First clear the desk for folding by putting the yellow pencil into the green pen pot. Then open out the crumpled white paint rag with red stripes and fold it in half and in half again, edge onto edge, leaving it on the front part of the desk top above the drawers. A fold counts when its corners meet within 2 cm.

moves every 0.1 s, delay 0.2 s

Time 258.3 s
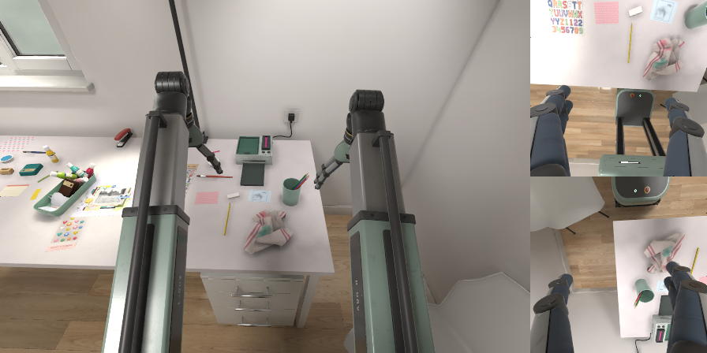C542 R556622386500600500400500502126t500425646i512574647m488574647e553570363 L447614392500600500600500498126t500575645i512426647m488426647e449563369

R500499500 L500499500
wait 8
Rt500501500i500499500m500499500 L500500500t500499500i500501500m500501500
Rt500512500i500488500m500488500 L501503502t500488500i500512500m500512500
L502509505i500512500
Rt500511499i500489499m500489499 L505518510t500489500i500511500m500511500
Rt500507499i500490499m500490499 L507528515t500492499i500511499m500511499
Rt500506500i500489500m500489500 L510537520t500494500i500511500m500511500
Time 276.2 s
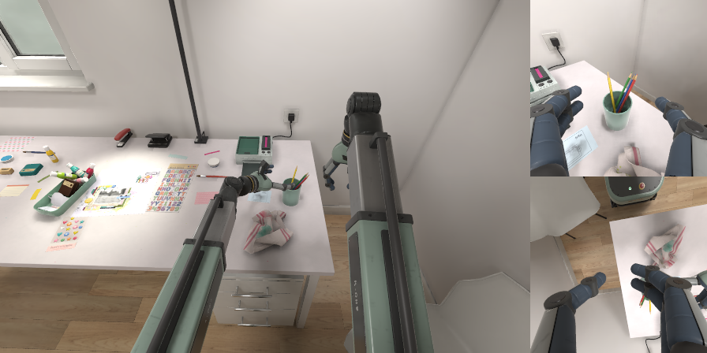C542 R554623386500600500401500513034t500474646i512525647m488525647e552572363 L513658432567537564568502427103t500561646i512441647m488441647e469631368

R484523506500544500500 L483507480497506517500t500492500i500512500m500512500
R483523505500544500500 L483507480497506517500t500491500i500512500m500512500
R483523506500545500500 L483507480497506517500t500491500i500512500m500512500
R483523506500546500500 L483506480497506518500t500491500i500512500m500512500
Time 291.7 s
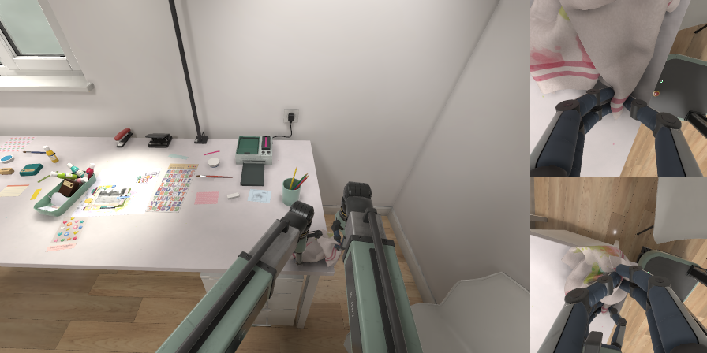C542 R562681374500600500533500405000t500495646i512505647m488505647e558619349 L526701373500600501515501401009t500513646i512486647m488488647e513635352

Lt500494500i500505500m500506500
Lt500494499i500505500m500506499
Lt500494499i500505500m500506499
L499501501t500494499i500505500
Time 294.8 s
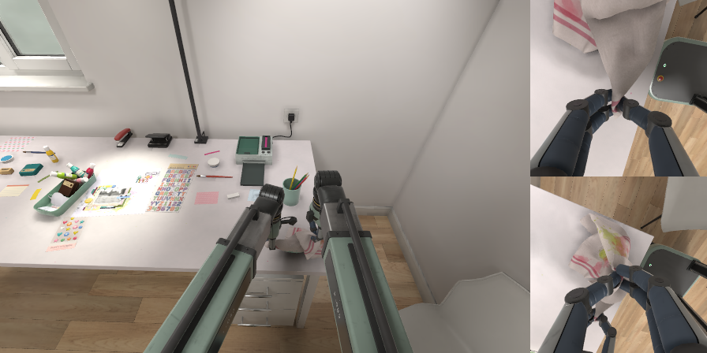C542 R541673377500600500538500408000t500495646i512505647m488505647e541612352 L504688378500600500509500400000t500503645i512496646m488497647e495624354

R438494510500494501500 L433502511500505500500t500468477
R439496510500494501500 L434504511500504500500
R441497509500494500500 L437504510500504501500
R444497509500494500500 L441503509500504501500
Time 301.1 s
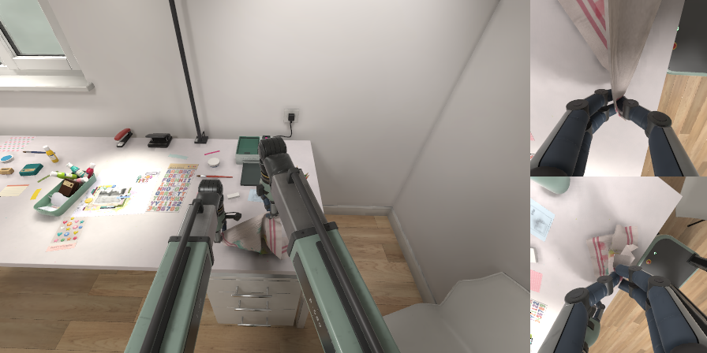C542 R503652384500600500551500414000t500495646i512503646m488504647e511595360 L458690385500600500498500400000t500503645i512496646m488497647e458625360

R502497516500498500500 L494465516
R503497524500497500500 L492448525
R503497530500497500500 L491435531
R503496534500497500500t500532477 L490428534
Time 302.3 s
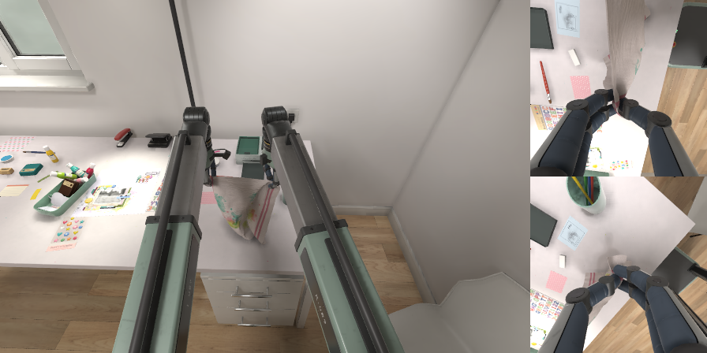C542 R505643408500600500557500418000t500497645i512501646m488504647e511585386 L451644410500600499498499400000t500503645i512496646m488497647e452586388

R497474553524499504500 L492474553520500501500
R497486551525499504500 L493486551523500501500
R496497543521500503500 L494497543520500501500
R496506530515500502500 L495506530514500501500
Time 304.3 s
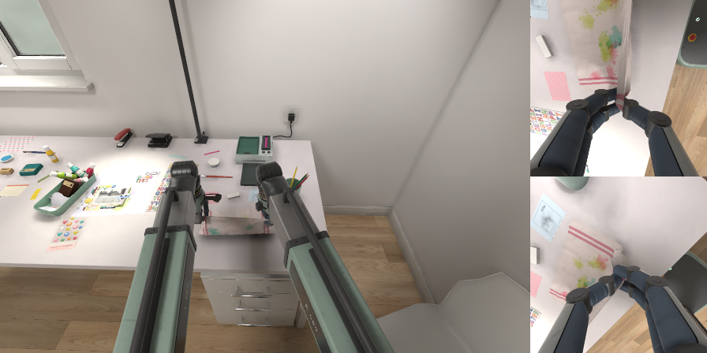C542 R502672389500599515560512421000t500497645i512501646m488504647e510612356 L444672390500599515498515401000t500503645i512496646m488497647e447612356

R499545451 L498545452497500499500
R500540454501500500500 L499539455492500499500
R500532460500500500500 L499531461489500498500
R500524465499500499500 L499523466487500498500
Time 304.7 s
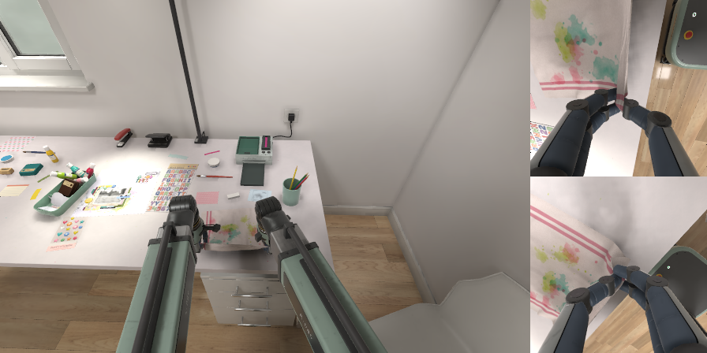C542 R501686375500599517560513421000t500497645i512501646m488504647e510625339 L443686376500599516498516401000t500503645i512496646m488497647e446624340

R500516474497500499500 L499515475489500498500
R500510481497500499500 L499510482492500499500
R500505490497500499500 L500505490
hold
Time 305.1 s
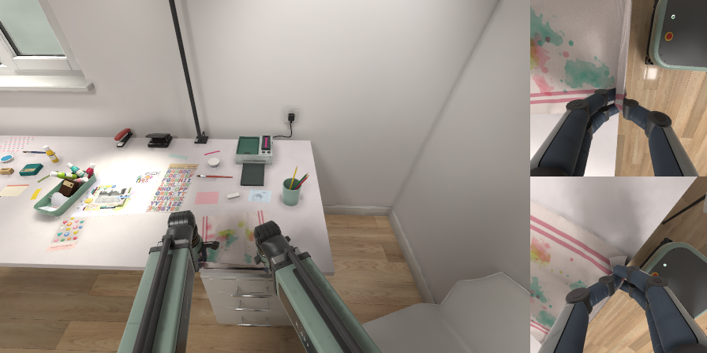C542 R501697361501599517560513421000t500497645i512501646m488504647e511631329 L443697362503600503498503400000t500503645i512496646m488497647e445631336

L500500498
hold
hold
hold
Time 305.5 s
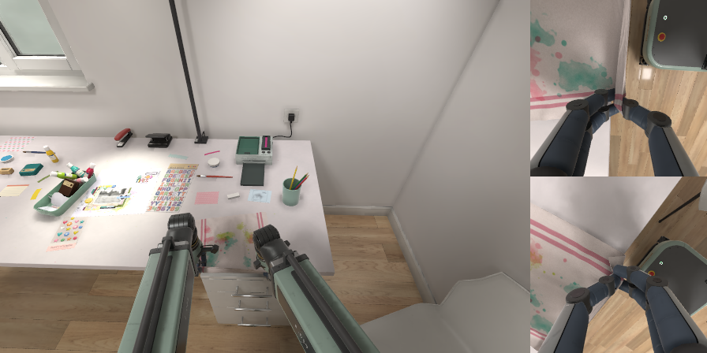C542 R501699358502599514560510421000t500497645i512501646m488504647e510632328 L443699360503600500498500400000t500503645i512496646m488497647e445632336

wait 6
Rm500473484
hold
Rt500530478i500477485m500474484 Lt500470478i500526485m500526484
R500499499t500518487i500489492m500486491 L500499499499500500500t500482487i500514491m500514490
R500499497499500500500t500494498i500509499m500507498 L500499498t500506498i500494498m500493498
R500498495498500499500t500478501i500519501m500520500 L500498496498500499500t500522501i500481500m500479500
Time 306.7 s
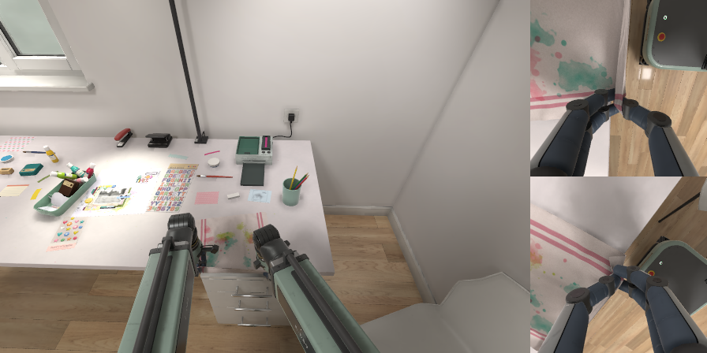C542 R501699358502599514560510421000t500497645i512501646m488503646e510632328 L443699360503600500498500400000t500503645i512496646m488497647e445632336

R500498494497500499500t500474502i500523502m500523501 L500498494497500499500t500525502i500478501m500476501
R500497493497500499500t500478502i500522502m500519502 L500497493496500499500t500523502i500481502m500479501
R500497492496500499500t500491501i500511501m500508501 L500497492495500499500t500509501i500492501m500491501
R500496492496500498500t500499500i500504500m500502500 L500496492495500500500t500501500m500498500
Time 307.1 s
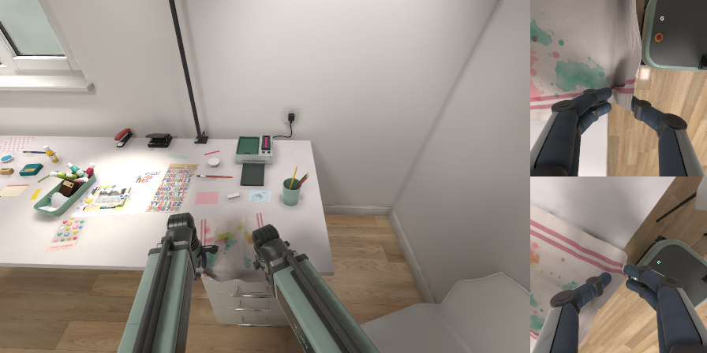C542 R501698357503599512560508421025t500477645i512519646m488521646e510632327 L443698358503600497498497400026t500522645i512479646m488479646e445632336

R500493492496500498500i500499500 L500493492495500500500
R500485494496500498500m500499500 L500485494496500500500i500501500m500502500
R500478497497498499500t500501500 L500478497497500499500
R500473503498490500500 L499473502
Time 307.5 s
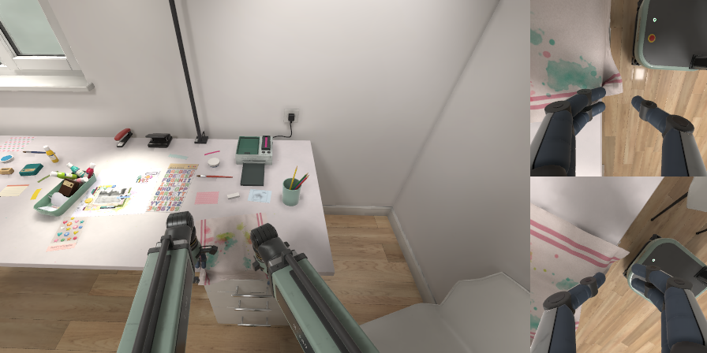C542 R501697354505600508560504420036t500473646i512526647m488526647e509631327 L443697356504600492498492400036t500527646i512474647m488474647e445631336

R500473510500480501500 L499473507501499500500
R500478519502465502500 L498478514505498502500
R500485527502453502500 L498485519507497503500
R501491532500445501500 L497491523507497503500
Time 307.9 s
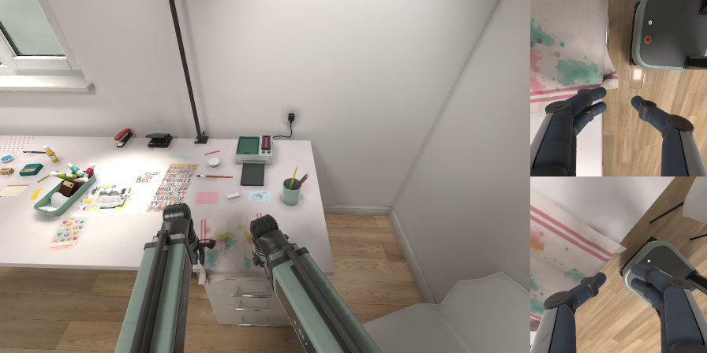C542 R501690355504600506567502426034t500474646i512525647m488525647e509625328 L443690356505599491498491400034t500526645i512475647m488475647e444625337

R501493534497442499500 L496494525506496502500
R500494535495440498500 L496494526504496502500
R500495535495438497500 L496495526502496502500
R500496535496437497500 L496495526501496501500
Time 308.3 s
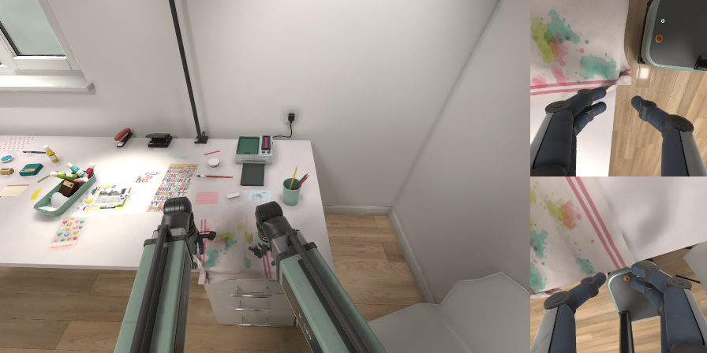C542 R501686364499600507596503471034t500474646i512525647m488525647e511622336 L442686362502600498502498400034t500526645i512475647m488475647e445622339

R500497533497437498500 L496497524500496501500
R500497531498437498500 L496498522500496501500
R500498529499437499500 L496499520500496500500
R500499528500436500500 L496499519500496500500
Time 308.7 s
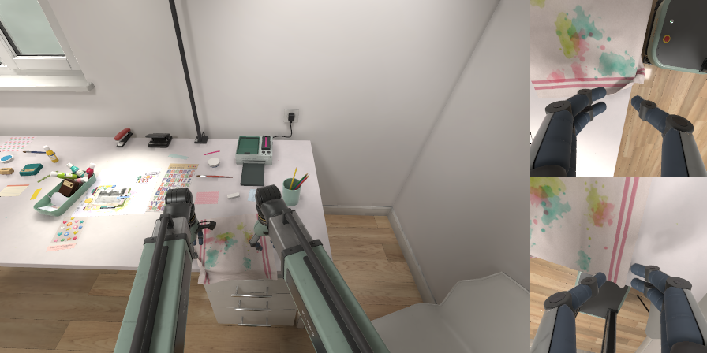C542 R501685374499600501593500538034t500474646i512525647m488525647e509622350 L440685371500600500506500400034t500526645i512475647m488475647e444621346

R500499527500437500500 L495499519500496500500
R499499527500438500500 L495499518500496500500
R499499525500443500500 L496499517
R500499520500453500500 L497499514501497500500
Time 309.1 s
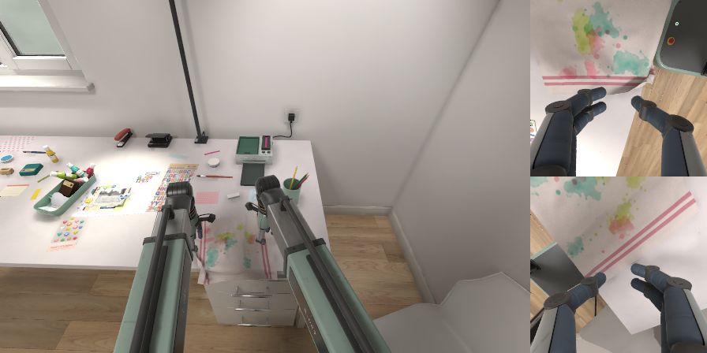C542 R501685385500600500539500592034t500474646i512525647m488525647e509622360 L438685378500600499511499401034t500526645i512475647m488475647e443621353

R500499514500466500500 L498499510
R501499508501480500500
hold
hold
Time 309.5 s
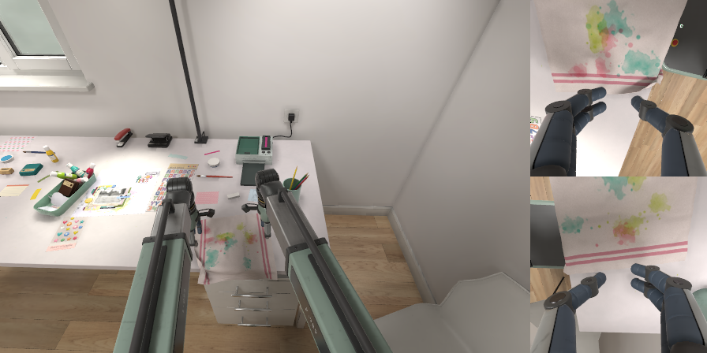C542 R500685391500600500493500600034t500474646i512525647m488525647e508622367 L437685382500600500514500401034t500526645i512475647m488475647e441622357

R500500500500499500500
hold
hold
R499504499 L501504500
R499510499 L501510499
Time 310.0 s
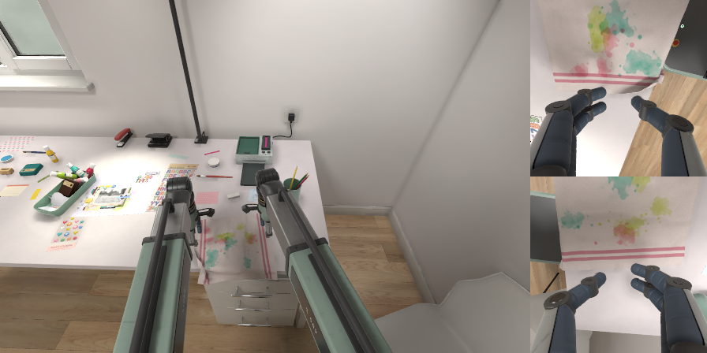C542 R501685392500600500485500599034t500474646i512525647m488525647e508622368 L437685382500600500515500401034t500526645i512475647m488475647e441621358

R497520499 L502520498
R496527498500501500500 L503527498
R495530498 L503530498501500501500
R496530498 L503529498
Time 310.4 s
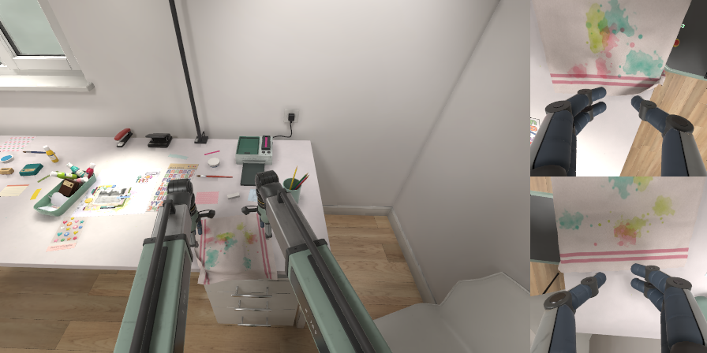C542 R500687391500600500485500599034t500474646i512525647m488525647e508624368 L437687382500600500515500401034t500526645i512475647m488475647e441624358

R497526499 L502525498
R499521499 L501521499
R499516499 L500516500
R500511499 L500512500
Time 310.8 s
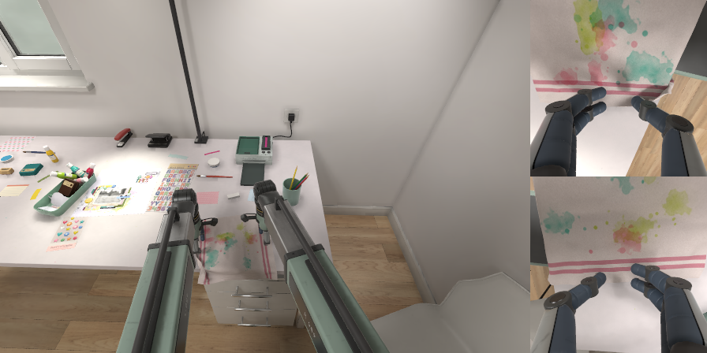C542 R499697391500600500486500599034t500474646i512525647m488525647e506632367 L438697382499600501514501401034t500526645i512475647m488475647e443631357

R500506500
hold
hold
R500503500500500500500t500505500i500495500m500495500 Lt500496500i500505500m500505500
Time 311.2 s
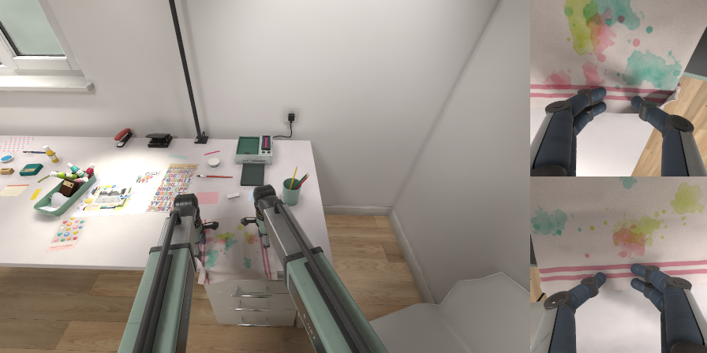C542 R498701391500600500486500599034t500474646i512525647m488525647e506635367 L438701382499600501514501401034t500526645i512475647m488475647e443635357

hold
Rt500505500i500495500 Li500505500m500505500
Rt500505500i500495500m500495500 Lt500496500i500505500m500505500
Rt500505500i500495500m500495500 Lt500496500i500505500m500505500
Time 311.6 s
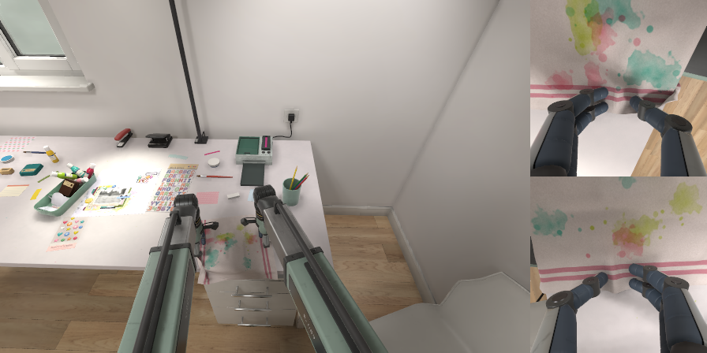C541 R498701391500600501486499599029t500476645i512522647m488522646e506635368 L438701382499600501514501401029t500524645i512478647m488478647e442635357

Ri500495500 Li500505500
Rt500504500i500495500m500496500 Lt500496500i500505500m500504500
Rt500504500i500495500m500496500 Li500504500m500504500
Rt500504500i500495500m500496500 Lt500497500i500504500m500504500
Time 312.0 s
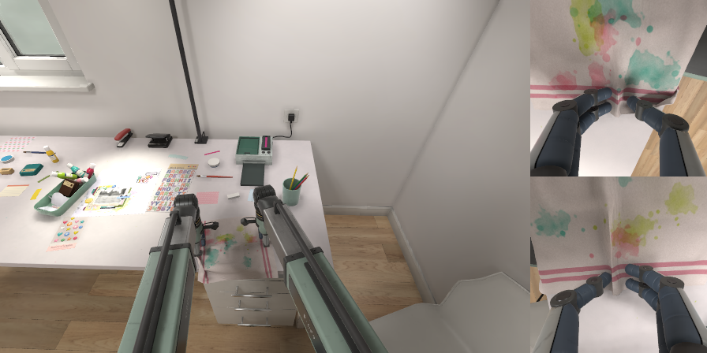C541 R498701391500600501486499599019t500481645i512517646m488517646e506635368 L438701382499600501514501401021t500520645i512483646m488483646e442635357

Rt500504500i500495500m500496500 Lt500497500i500504500m500504500
Rt500504500i500496500m500496500 Lt500497501i500504501m500504501
Rt500504500i500496500m500496500 Lt500497501i500504501m500504501
Rt500501501i500496501m500496501 Lt500503500i500504500m500504500
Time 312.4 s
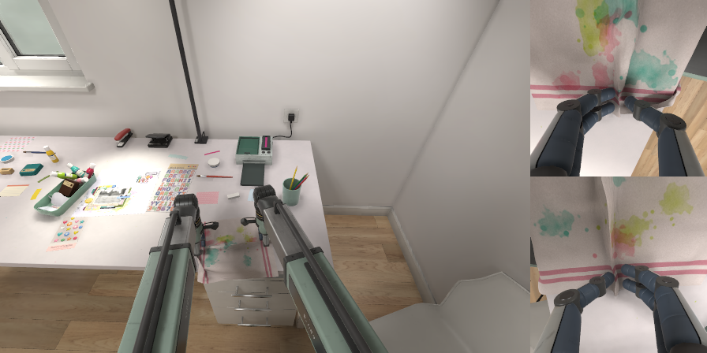C541 R498701391500600501486499599008t500486645i512511646m488512646e506635367 L438701382499600501514501401012t500517645i512488646m488488646e442635357

Rt500498501i500496501m500502501 Lt500503500i500505500m500505500
Ri500496500 Li500505500m500505500
Ri500495500 Li500505500m500504500
Ri500495500 Li500504500m500504500
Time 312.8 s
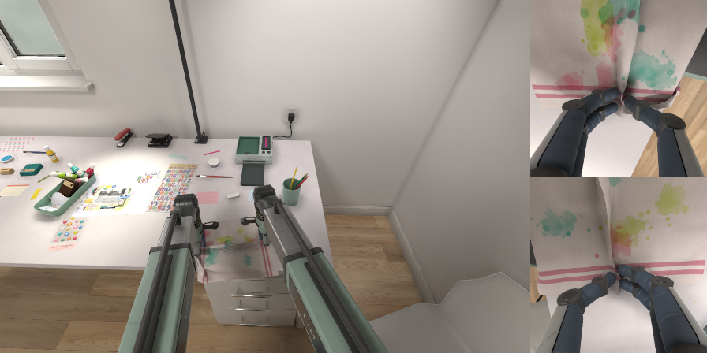C541 R498701391500600501486499599003t500488645i512507647m488509646e506635367 L438701382499600501514501401007t500516645i512492646m488492646e442635357

Ri500495500 Li500504500m500504500
Rt500512495i500492496m500491497 Li500501501m500502501
Rt500524487i500484490m500481491 Lt500489496i500508496m500508496
Rt500532479i500477484m500474486 Lt500476489i500517490m500517490
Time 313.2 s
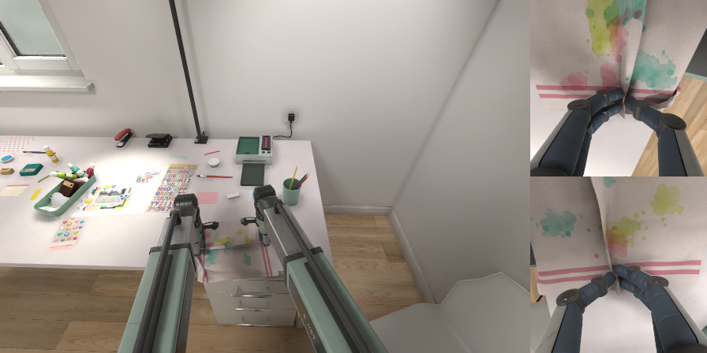C541 R498701391500600501486499599001t500488645i512502647m488510646e506635367 L438701382499600501514501401002t500517645i512498646m488498646e442635357

Lt500468482i500524485m500523485
R500500500t500529481 L500500500i500522486
R501496500i500477486 L500496500
R501491500 L500491500
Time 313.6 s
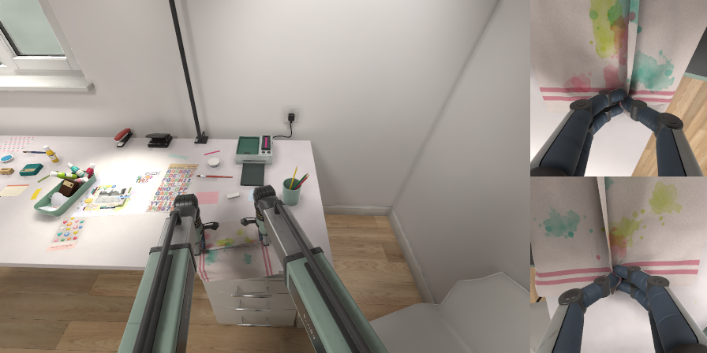C541 R498701391500600501486499599000t500492643i512501645m488504644e506636367 L438701382499600501514501401000t500512643i512501645m488500645e443635357

R501482500 L500482500
R500475500 L500475500
R500475500 L500475500
R500479500 L500479500
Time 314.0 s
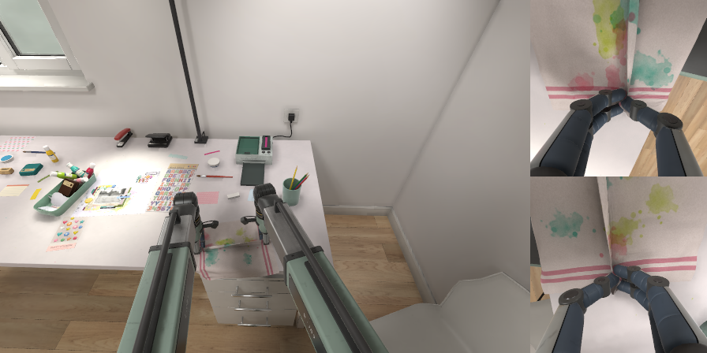C542 R498698391500600501486499599000t500492643i512501645m488504644e506634367 L438698382499600501514501401000t500512643i512501645m488500645e443633357

R500486500 L500486500
hold
hold
hold
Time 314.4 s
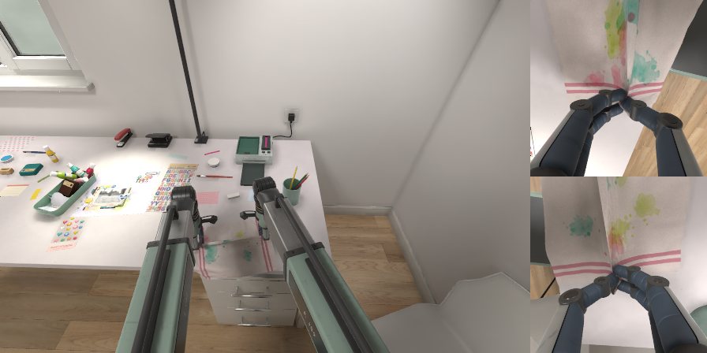C542 R498692391500600501486499599000t500492643i512501645m488504644e506628367 L438692382499600501515501401000t500512643i512501645m488500645e443628357

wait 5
R502496504500501500500 L502496506500501500500
R504493509500503500500 L504493515500503500500
R507486518500506500500 L507486530500506500500
R510480526500509500500 L510480544499509500500
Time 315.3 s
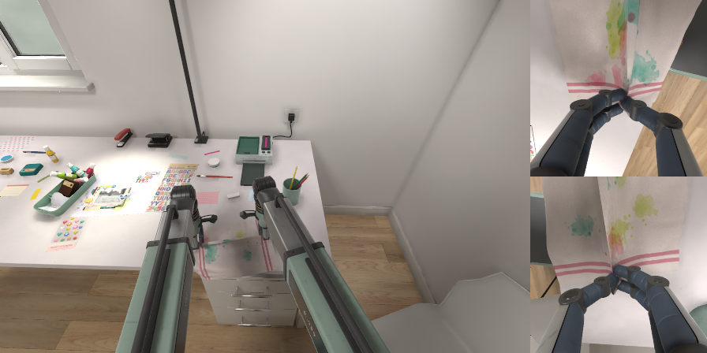C542 R498692391500600500486500599000t500492643i512501645m488504644e506627367 L438692382499600501514501401000t500512643i512501645m488500645e443627357

R512475532500511500500 L512475556499511500500
R513472536500512500500 L514472563500512500500
R513471538500513500500 L514471565500513500500
R514470538500513500500 L515470566500513500500
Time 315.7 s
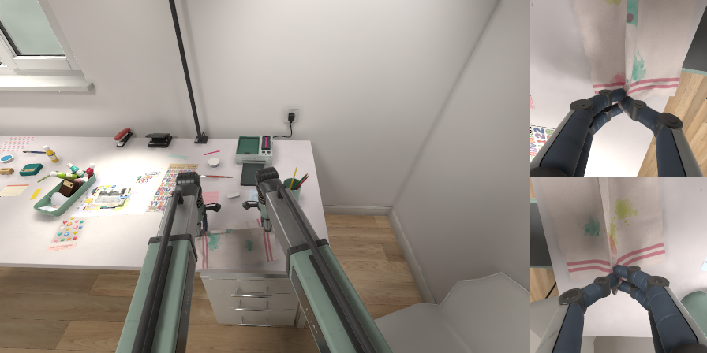C542 R501687398500600500494500600000t500492643i512501645m488504644e508623374 L441686394499600500506500400000t500512643i512501644m488500645e444623369

R514470539500513500500 L515470566500513500500
R514471538500513500500 L515470566501513500500
R514472538500512500500 L514472563504512500500
R513474537501511500500 L514474559509511500500
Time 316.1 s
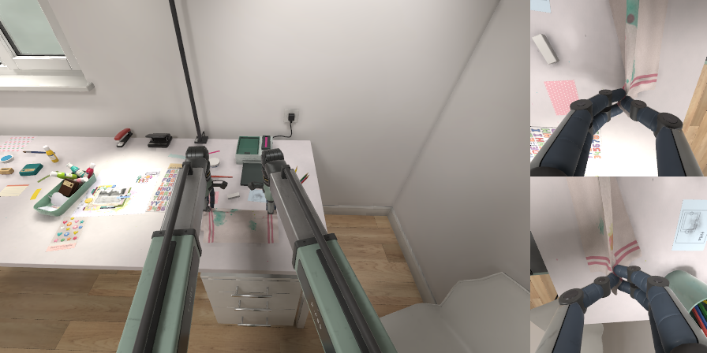C542 R505677410500600500508500600000t500492643i512501645m488504644e511616386 L445677415499600500492500400000t500512643i512502644m488500645e448616390

R511477537503509499500 L513477554515509500500
R511480535505508499500 L513479549519508500500
R509484530507507499500 L512484542520507500500
R507489522508506499500 L509490533517506499500
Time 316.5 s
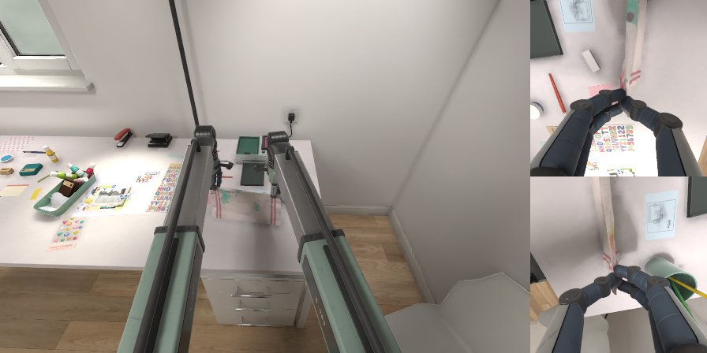C542 R509669422500600501521499598000t500492643i512501645m488504644e514609397 L450669434500600507480507402000t500512643i512502644m488500645e451609405

R502500505507504499500 L503500514508505499500
R496512487505503498500 L497511494499503499500
R490523467504502498500 L490523472492502498500
R486530453505501498500 L486530457489501498500
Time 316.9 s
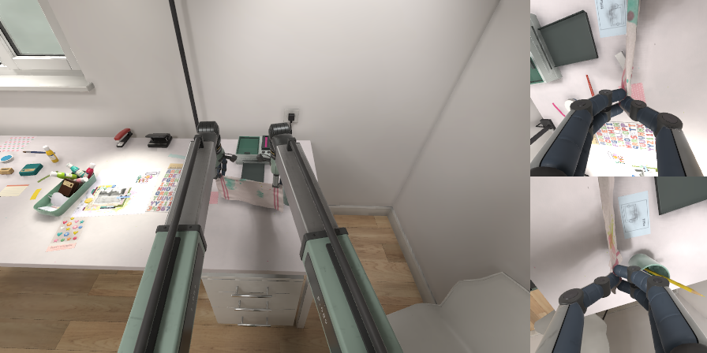C542 R511666430502600508528492596000t500492643i512501645m488504644e515606401 L453666446501597525473524407000t500512643i512502644m488500645e453607406

R484534444505500498500 L484534446493500498500
R483535440506500498500 L483535441498500498500
R483536439506500498500 L482536439502500498500
R483535439505500498500 L482535439504500498500
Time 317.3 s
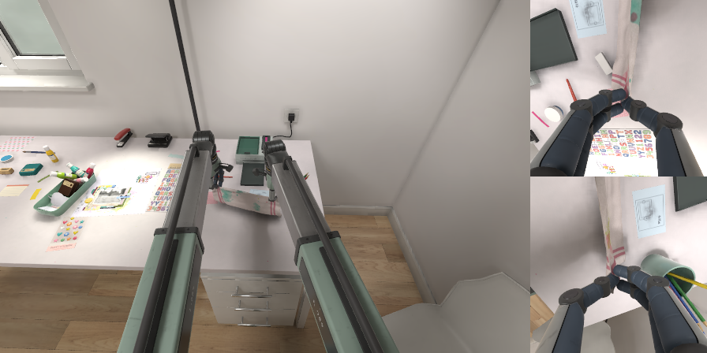C542 R508674418504599513529486595000t500492643i512501645m488504644e511614386 L449674435504599516472517406000t500512643i512502644m488500645e449614400

R483535441505500499500 L483535440504500499500
R484534443504500499500 L483534442504500499500
R485531447503500499500 L485531447503500499500
R486528452502500499500 L486527452503500499500
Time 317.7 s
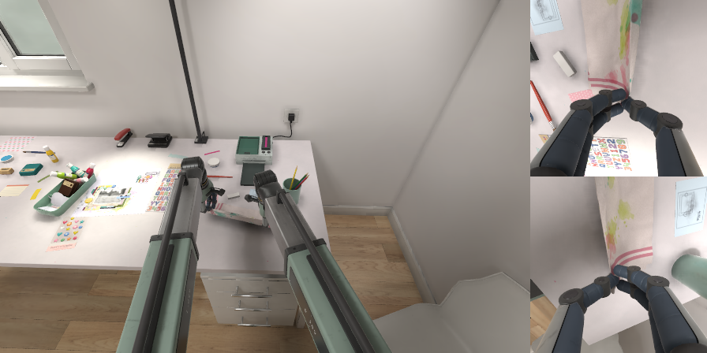C542 R503685402506598519528480594000t500493643i512501645m488504644e506624364 L444685419505598519472520406000t500512643i512502644m488500645e443624380

R489523460502500500500 L489523460
R490518467 L490518467
R493512475 L493513476
R495508483 L495508483
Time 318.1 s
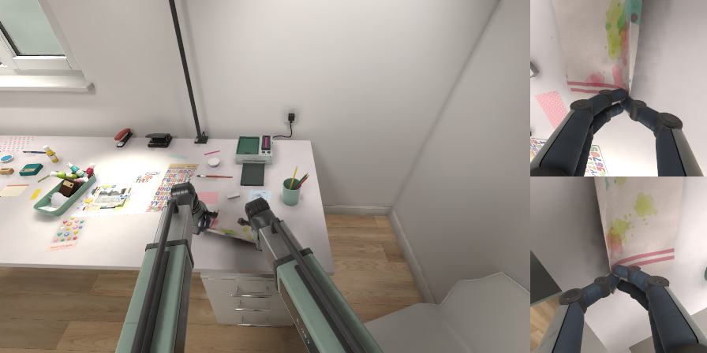C542 R498695385507597522528476593000t500493643i512501645m488504644e503632347 L440695402507597523473524407000t500512643i512502644m488500645e440632362

R498504490 L497504490
hold
hold
hold
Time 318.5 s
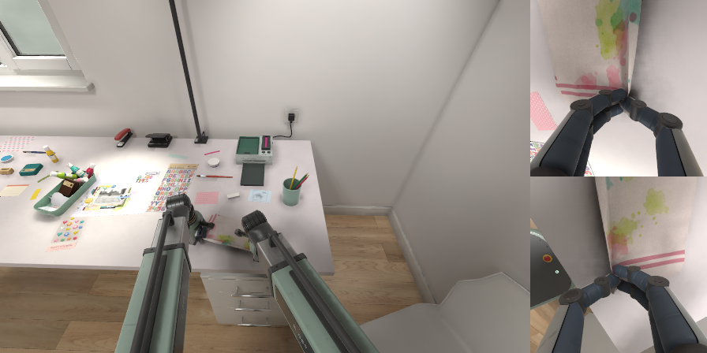C542 R496699377507597523528476593000t500493643i512501645m488504644e502634341 L437699394507597523473524407000t500512643i512502644m488500645e438635356

hold
R500499499498500500500t500524484i500481488m500483490
R500499499496500501500t500509494i500497496m500498497
R500498498494499502500t500489501i500517501m500515502
R500497497492499502500t500481503i500523502m500521503
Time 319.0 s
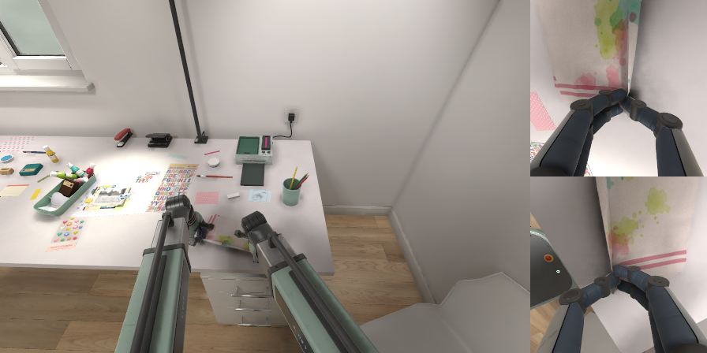C542 R495699376507597522528477593000t500492643i512501645m488504644e502634341 L437699394507597523473524407000t500512643i512502644m488500645e438635355

R499496497491499503500t500478503i500525502m500522503
R499496497490500503500t500487502i500515501m500512501
R499496496490500503500t500496500i500505500m500504500
R499497496490500503500
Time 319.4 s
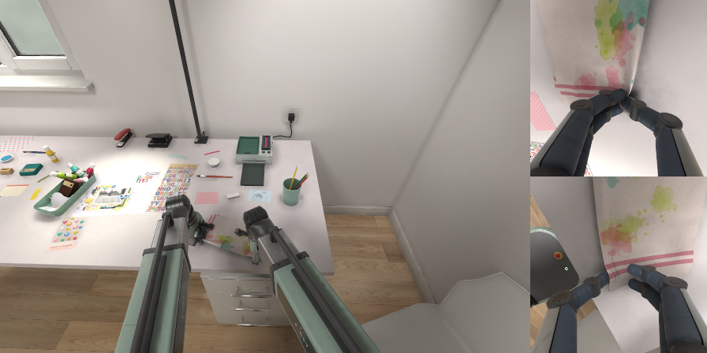C542 R495699376505599515528484595026t500478645i512520646m488521646e503633344 L437699394507597523473524407000t500512643i512502644m488500645e438635356

R499497496491499503500t500501500
R499497498493499502500
R500498499
hold
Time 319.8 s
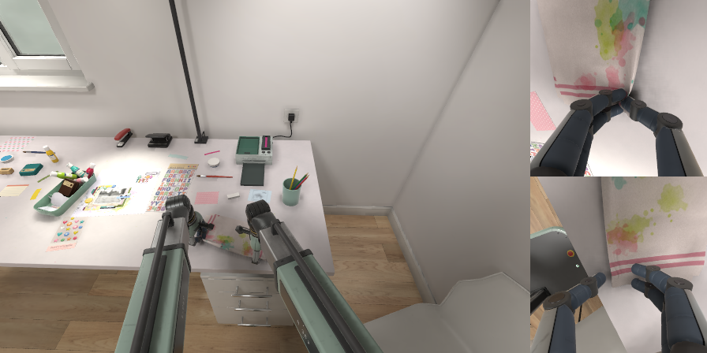C542 R495698374501600504528496596035t500474645i512526646m488525646e504632349 L437699394507597523473524407000t500512643i512502644m488500645e438635356

R501499499499500500500
hold
R500499500
hold
hold
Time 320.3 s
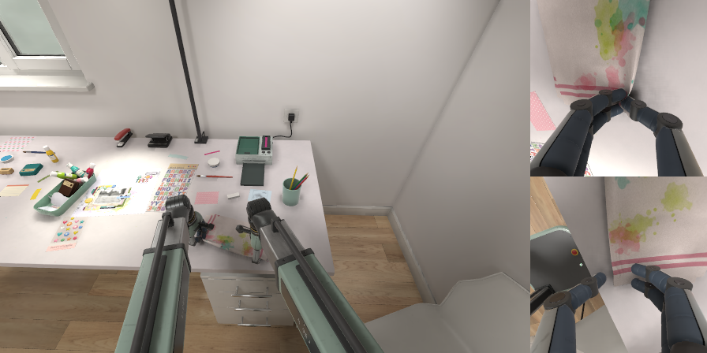C542 R495698374500600501528499596034t500474645i512526646m488525646e504632350 L437699394507597523473524407000t500512643i512502644m488500645e438635356

hold
R500503500
R500506500
R501508500
R501507500
R500504498
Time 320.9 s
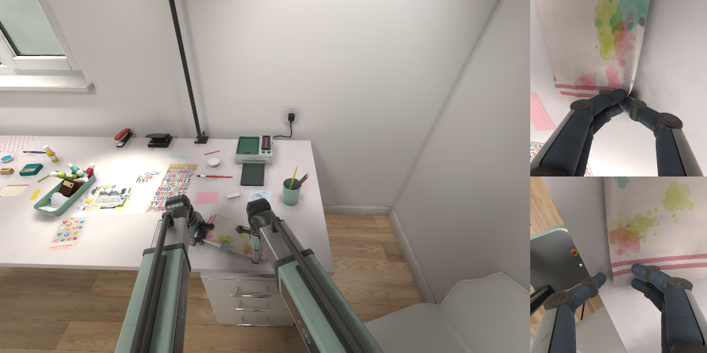C542 R495699374500600501528499596034t500474645i512526646m488525646e504633350 L437699394507597523473524407000t500512643i512502644m488500645e438635356

R499502495
R498500493
R498500492
R498499492
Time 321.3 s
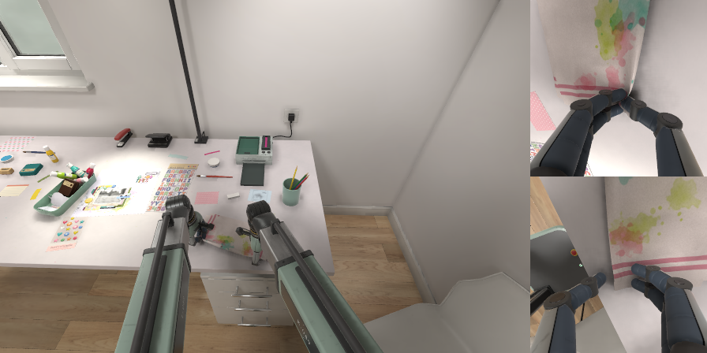C542 R495700373500600501528499596034t500474645i512526646m488525646e504634350 L437699394507597523473524407000t500512643i512502644m488500645e438635355

R498499493
R498499495
R499499497
hold
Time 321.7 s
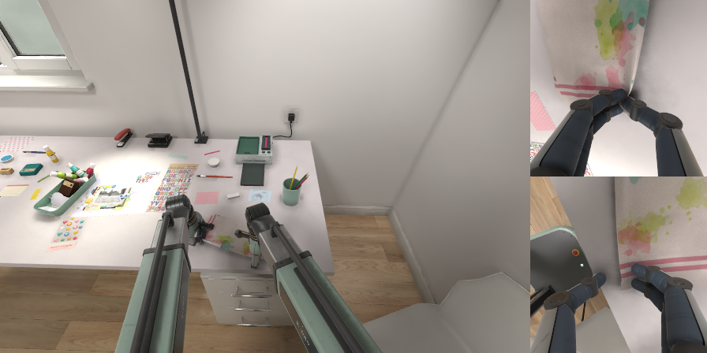C542 R494700371500600501528499596034t500474645i512526646m488525646e503634348 L437699394507597523473524407000t500512643i512502644m488500645e438635356

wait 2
R501500501
R501500502
hold
R501500501
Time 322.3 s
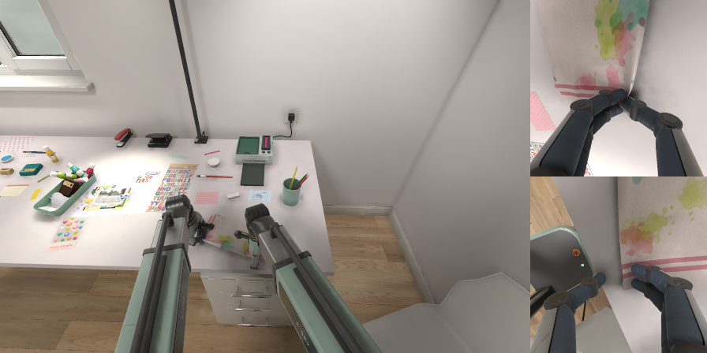C542 R494700370500600501528499596034t500474645i512526646m488525646e503634347 L437699394507597523473524407000t500512643i512502644m488500645e438635356

R500500499
R499501497
R498500495
R498500493
R498500492
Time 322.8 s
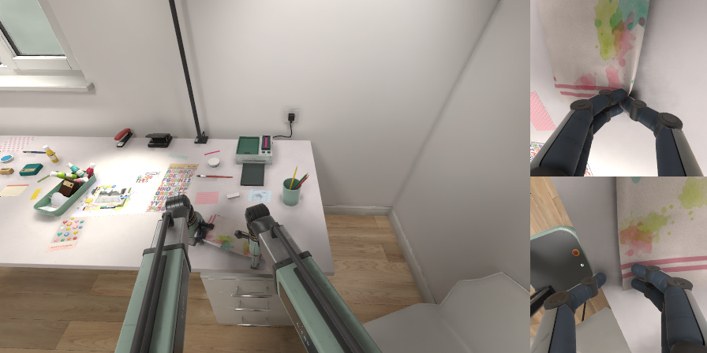C542 R494701370500600501528499596034t500474645i512526646m488525646e503634347 L437699394507597523473524407000t500512643i512502644m488500645e438635356

R498500493
R499500495
hold
Ri500499500
